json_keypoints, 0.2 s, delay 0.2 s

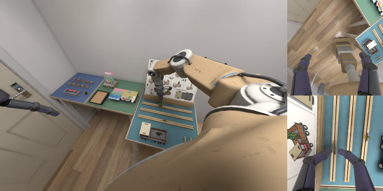R 397 -464 951, -20 -16 -97, -65 76 1, 15, tips 0 -16 146, 0 15 146. L 376 161 1306, 0 0 -100, 0 -100 0, 126, tips 0 75 146, 0 -74 147. Base. Head -36 48. Camera 81 -48 1569, 54 -39 -75, -59 -81 0
{"right": {"points": [420.9, -444.6, 1067.4, 408.5, -477.5, 951.4, 385.7, -451.0, 951.6], "thumb": [0.0, -16.3, 146.0], "index": [0.0, 15.3, 146.4]}, "left": {"points": [376.7, 161.1, 1426.1, 376.5, 88.2, 1306.0, 376.5, 234.3, 1306.1], "thumb": [0.0, 74.6, 146.0], "index": [0.0, -74.0, 146.6]}, "base": [0.0, 0.0, 0.000], "head": [-0.627, 0.838]}

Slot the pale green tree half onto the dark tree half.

{"right": {"points": [420.8, -444.2, 1067.4, 406.1, -474.1, 951.4, 389.0, -454.2, 951.4], "thumb": [0.0, -11.3, 146.0], "index": [0.0, 11.3, 146.4]}, "left": {"points": [376.6, 161.3, 1426.0, 376.6, 88.2, 1306.0, 376.5, 234.3, 1306.0]}, "head": [-0.626, 0.838]}
